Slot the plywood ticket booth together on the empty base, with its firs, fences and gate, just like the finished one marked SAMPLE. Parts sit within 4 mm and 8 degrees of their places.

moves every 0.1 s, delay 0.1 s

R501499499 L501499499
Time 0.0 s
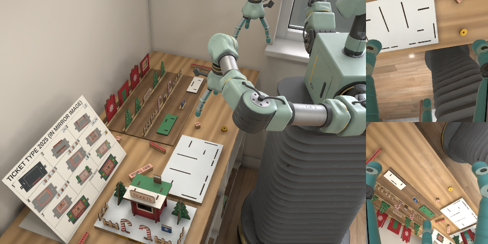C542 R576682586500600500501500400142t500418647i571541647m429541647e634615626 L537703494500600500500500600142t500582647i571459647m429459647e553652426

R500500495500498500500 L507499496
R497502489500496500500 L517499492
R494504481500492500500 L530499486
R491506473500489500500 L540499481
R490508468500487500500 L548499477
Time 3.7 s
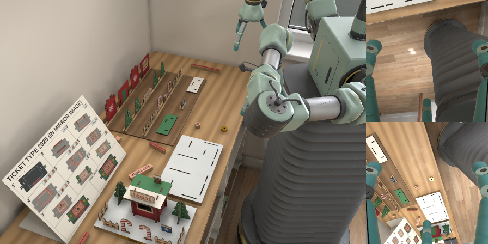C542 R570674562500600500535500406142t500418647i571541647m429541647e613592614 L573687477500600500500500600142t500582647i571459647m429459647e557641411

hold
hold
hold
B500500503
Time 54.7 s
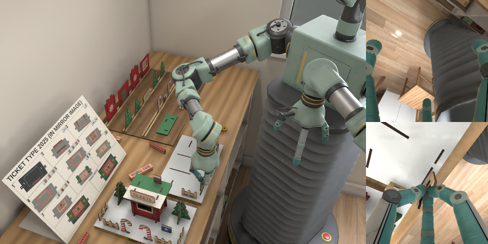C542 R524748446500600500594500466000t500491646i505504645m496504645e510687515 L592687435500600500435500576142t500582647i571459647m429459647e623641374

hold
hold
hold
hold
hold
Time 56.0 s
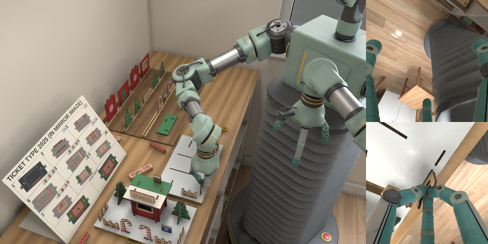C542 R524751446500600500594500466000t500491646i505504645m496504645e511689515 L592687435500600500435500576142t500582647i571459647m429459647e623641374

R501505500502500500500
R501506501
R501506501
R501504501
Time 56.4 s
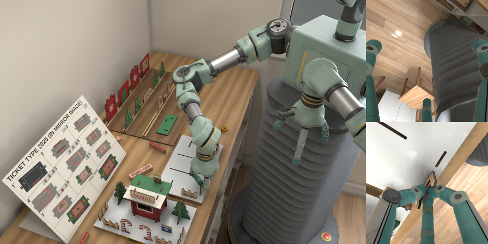C542 R524752446500600502594500466000t500491646i505504645m496504645e511689514 L592687435500600500435500576142t500582647i571459647m429459647e623641374

hold
Rt500532476
hold
hold
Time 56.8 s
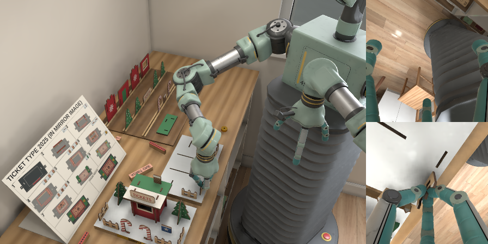C542 R524753446500600502594501466000t500491646i505504645m495504645e511690514 L592687435500600500435500576142t500582647i571459647m429459647e623641374

R501497501
R501495501
R501494501497500501500
R500495501495500501500
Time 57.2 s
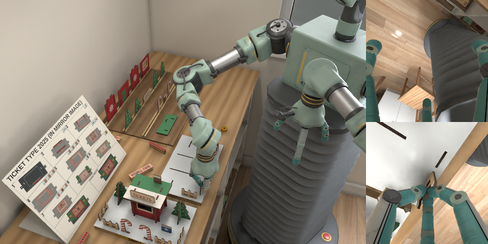C542 R524753446500600502594500466000t500491646i505504645m496504645e511689514 L592687435500600500435500576142t500582647i571459647m429459647e623641374

R500498501
R500501501
R501503500
R501503500
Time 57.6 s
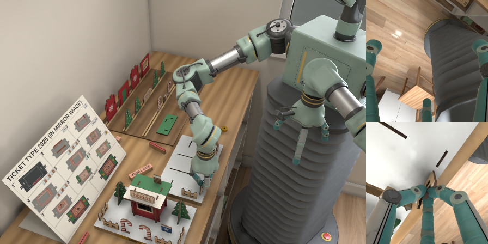C542 R524753446500600498594500466000t500491646i505504645m496504645e511690516 L592687435500600500435500576142t500582647i571459647m429459647e623641374

R501502500
hold
hold
R501498501
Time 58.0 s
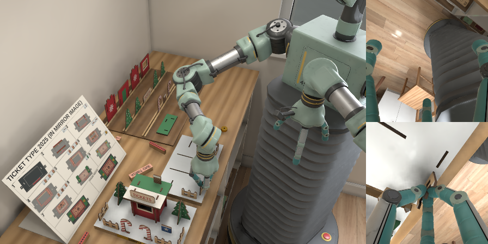C542 R524753446500600498594500466000t500491646i505505645m496504645e511691516 L592687435500600500435500576142t500582647i571459647m429459647e623641374

R501496501
R501495501501500500500
R501496501502500500500
R501498501
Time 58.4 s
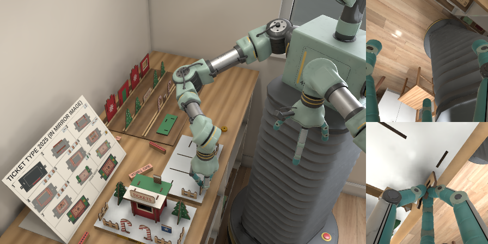C542 R524753446500600499594500466000t500491646i505504645m496504645e511690516 L592687435500600500435500576142t500582647i571459647m429459647e623641374

R501500500
R501502500
R501503500
hold
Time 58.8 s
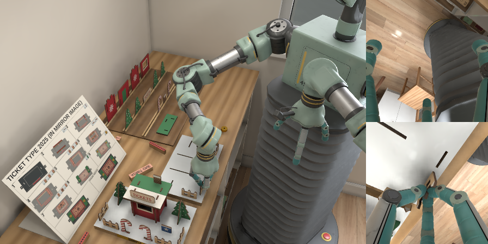C542 R524753446500600500594500466000t500491646i505504645m495504645e511690515 L592687435500600500435500576142t500582647i571459647m429459647e623641374

hold
hold
R501500501499500500500
R501500501498500501500
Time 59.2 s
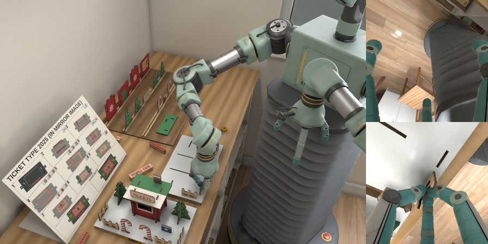C542 R524754446500600500594500466000t500491646i505504645m495504645e511690515 L592687435500600500435500576142t500582647i571459647m429459647e623641374

hold
R501500501
R501499500499500500500
hold
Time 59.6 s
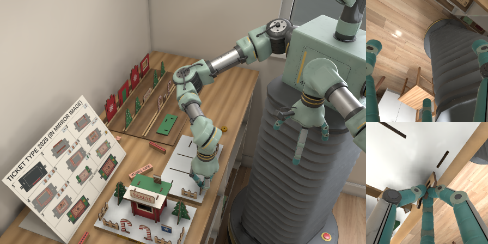C542 R524754446499600498594501466000t500491646i505505645m496504645e511691516 L592687435500600500435500576142t500582647i571459647m429459647e623641374

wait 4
R501499500
hold
hold
R501500500
R501501500t500525483i472482474m528482473
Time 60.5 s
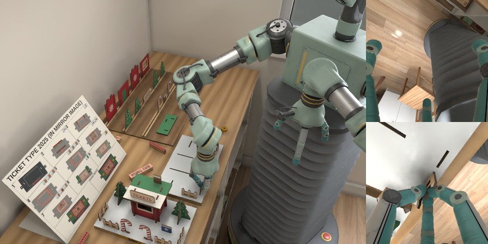C542 R524754446499600498594500466000t500491646i505504645m496504645e511691516 L592687435500600500435500576142t500582647i571459647m429459647e623641374

Rt500509495i489493493m511493493
R500501500t500499500i501500500m499500500
Rt500498500i501501500m498501500
Rt500498499i502501499m498501499
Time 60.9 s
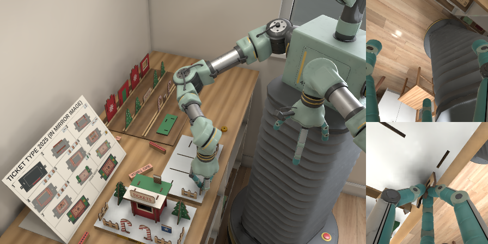C542 R524755446499600498594500466003t500488647i507505646m494505646e512691516 L592687435500600500435500576142t500582647i571459647m429459647e623641374

Rt500497499i503502499m497501499
Rt500494499i506503500m493503500
Rt500494500i507503501m493503501
Rt500497501
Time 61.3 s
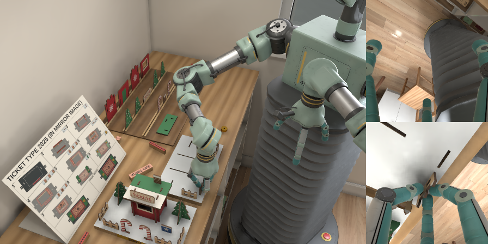C542 R524755446499600498594500466013t500483646i511508645m489507645e512691516 L592687435500600500435500576142t500582647i571459647m429459647e623641374

Rt500500501i503501501m497501501
hold
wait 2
R502493500
R503487500
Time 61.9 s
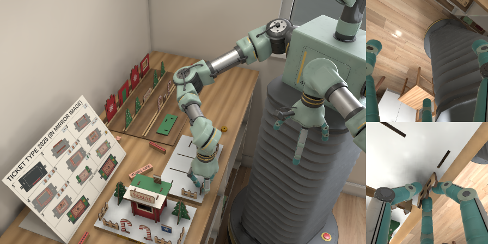C542 R524755446499600498594500466019t500482647i515509646m485509646e512691516 L592687435500600500435500576142t500582647i571459647m429459647e623641374

R503475500
R501466503
R496458514
R490457529
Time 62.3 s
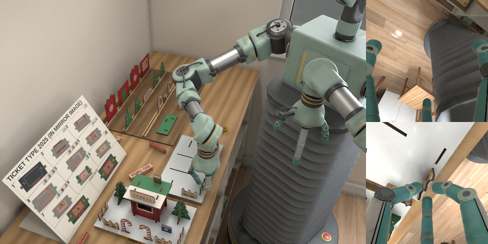C542 R524749446499600497594500466019t500482647i515509646m485509646e510688516 L592687435500600500435500576142t500582647i571459647m429459647e623641374

R481462550
R475470566
R471479577501500499500
R470485581
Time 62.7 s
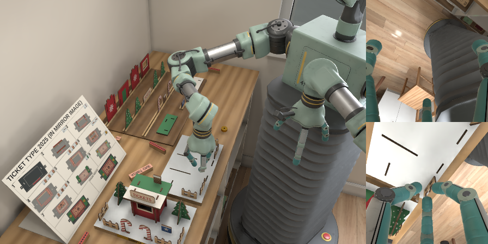C542 R520737458499600497594500466019t500482646i515509646m485509646e505680529 L592687435500600500435500576142t500582647i571459647m429459647e623641374

R469489581
R470492581
R469493581501500500500
R470493581
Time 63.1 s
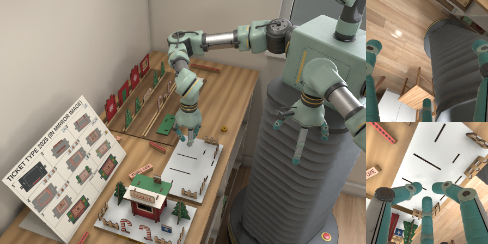C542 R509733485499600498594500466019t500482647i515509646m485509646e506674557 L592687435500600500435500576142t500582647i571459647m429459647e623641374

R469493581
R470493581501500500500
R470494581
R469494581501500500500
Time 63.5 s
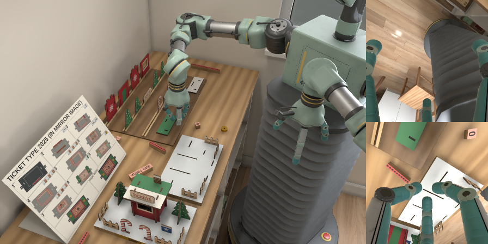C542 R499731512500600498594500466019t500482647i515509646m485509646e514667582 L592687435500600500435500576142t500582647i571459647m429459647e623641374

R469496581
R469497581501499500500
R471502577
R474507570
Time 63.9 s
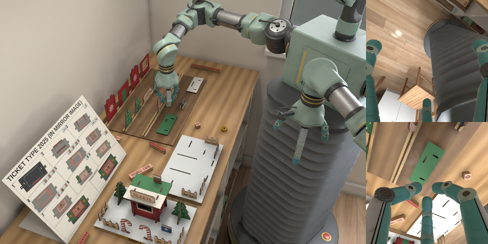C542 R489730539500600499594500467019t500482647i515509646m485509646e526660598 L592687435500600500435500576142t500582647i571459647m429459647e623641374

R481513553
R488516536
R495515518
R498512507
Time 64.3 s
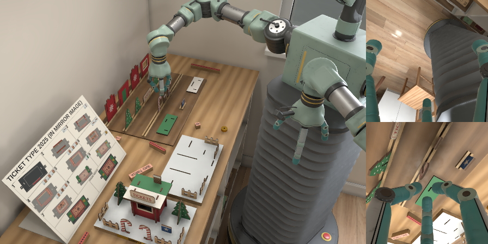C542 R482734558500600499595499467019t500482647i515509646m485509646e532656605 L592687435500600500435500576142t500582647i571459647m429459647e623641374

R501507501
hold
hold
hold
